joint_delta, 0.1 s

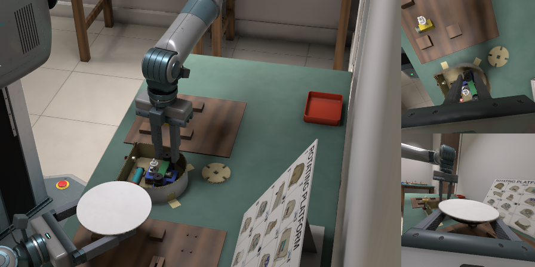R joints 56 59 -75 90 -2 43 -111, 657 -204 97, 30 95 0, 95 -30 0, 114. L joints 96 21 -100 99 -86 81 0, 590 47 55, 0 0 -100, 97 22 0, 34. Torso joints 614. Base. Camera 1410 -852 1093, -48 61 -63, 79 61 -2

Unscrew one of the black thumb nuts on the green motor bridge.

R497499500497501502498497 L492501508499494506125500 T502 B500500500
